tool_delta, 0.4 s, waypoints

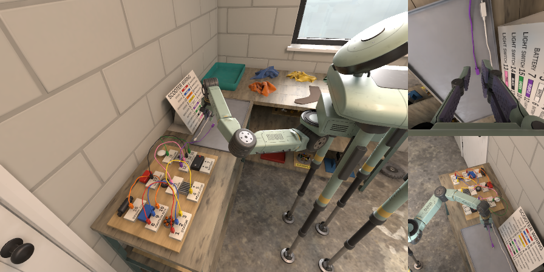R -3 671 972, -6 97 24, -80 -20 57, 20. Base. Camera 812, -3 64 76, 100 5 0

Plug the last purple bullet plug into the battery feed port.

R440514587515481470500 B500500500
